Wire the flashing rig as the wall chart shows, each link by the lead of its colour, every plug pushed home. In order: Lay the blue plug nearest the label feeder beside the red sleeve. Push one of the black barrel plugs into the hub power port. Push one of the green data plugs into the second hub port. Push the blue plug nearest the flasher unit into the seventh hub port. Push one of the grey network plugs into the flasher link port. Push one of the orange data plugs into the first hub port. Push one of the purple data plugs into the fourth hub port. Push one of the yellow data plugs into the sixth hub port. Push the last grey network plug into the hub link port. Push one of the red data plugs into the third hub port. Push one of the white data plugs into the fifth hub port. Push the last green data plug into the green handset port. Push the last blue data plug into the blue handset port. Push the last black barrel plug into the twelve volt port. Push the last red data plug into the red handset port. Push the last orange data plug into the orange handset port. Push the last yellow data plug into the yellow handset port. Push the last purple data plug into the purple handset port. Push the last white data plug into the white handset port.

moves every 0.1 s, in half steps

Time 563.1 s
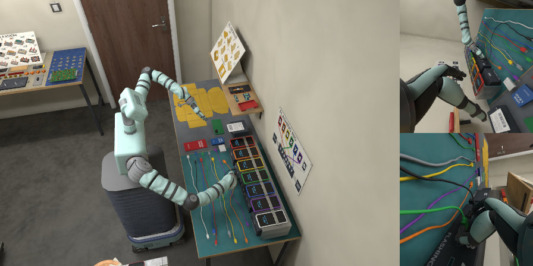C548 R544902505555582514476500597012t514522590i515556592m505537560e474841433 L491842592559581508464517592080t513510603i518411604m503410605e398797650

Rt500505500i500495500
hold
Ri501495500
Rt500501500i500500499
Rt500503498i501494497m500500499
Rt501510494i502488493m500500497
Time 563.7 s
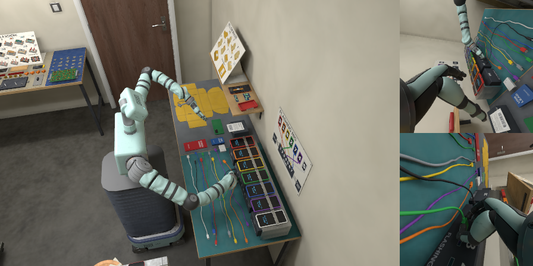C548 R543902505555582514476500597005t514526590i515551591m506537562e474841433 L490842592559581508464517592080t513510603i518411604m503410605e398797650

Rt502515492i503484491
Rm500500497
Rt502517492i503484491m500500497
Rt502517491i503484490
Rm500500497
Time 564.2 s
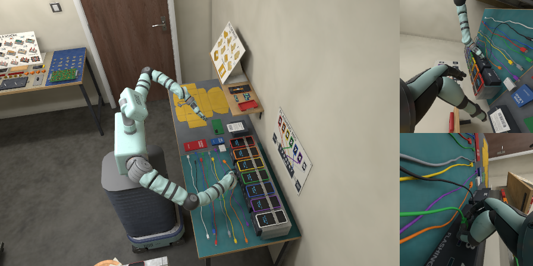C548 R543902505555582514476500597005t514526590i515550592m506537557e474841433 L490842592559581508464517592080t513510603i518411604m503410605e398797650

hold
hold
R499496498499500498500m500500498
R500496500497500499500
R502496499496498499500
R503496501m500501498
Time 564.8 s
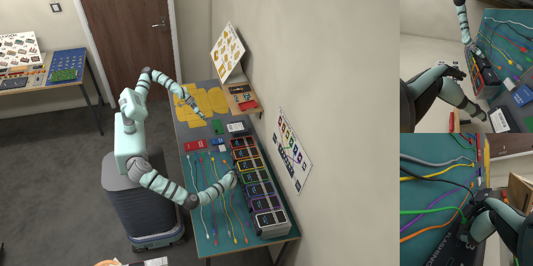C548 R543902505556582513475502597005t515526590i515550592m506537554e474840434 L490842592559581508464517592080t513510603i518411604m503410605e398797650

R504496501497498499500e508492510
R504496501496498499500
R506498500496498499500
R506498500497498499500
R506496500
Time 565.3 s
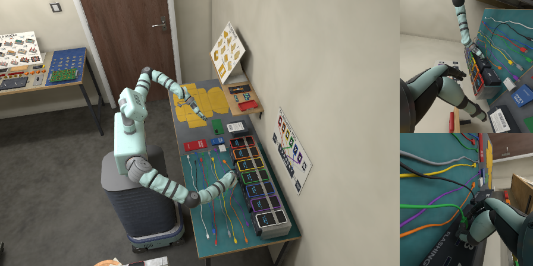C548 R544901505556582511473505596005t517526590i515550591m506538553e475839435 L490842592559581508464517592080t513510603i518411604m503410605e398797650

R508496499
R508498499
R509498501
hold
hold
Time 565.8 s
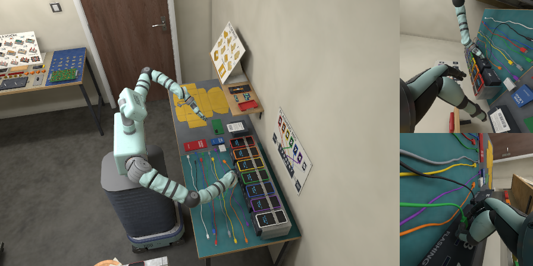C548 R544901505556582511472505596005t518526590i515550591m506538553e476839436 L490842592559581508464517592080t513510603i518411604m503410605e399797650

R504498499
R501498497t499513493i503487493
Rt499505498i501495498
Rt500499500i500501500
Rt500499500
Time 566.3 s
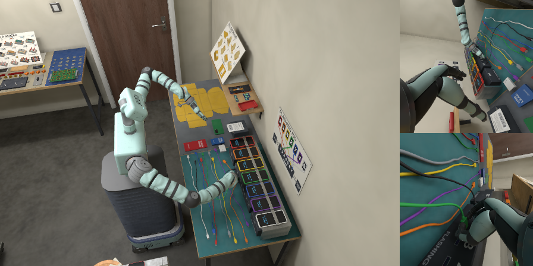C548 R544901505556582511473505596006t518526590i515551591m506538553e475839435 L490842592559581508464517592080t513510603i518411604m503410605e398797650

Rt500497500i500502500
Rt500497500i500502500
R497496499t500496500i500503500
Rt500499500
Rt499500500i500503500m500499503
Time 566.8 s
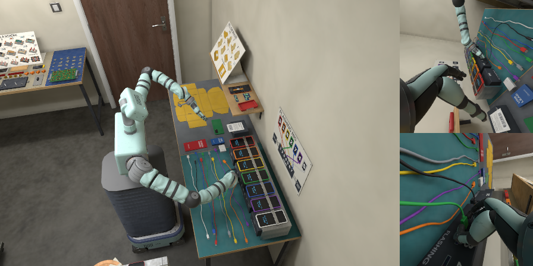C548 R545902505556582511473505596012t518522590i515555591m506538553e475839435 L491842592559581508464517592080t513510603i518411604m503410605e398797650

Rt498500500m500500505
Rt497500500i499501500m500500505
Rm500500505
Rm500499504
R497496499m500499504
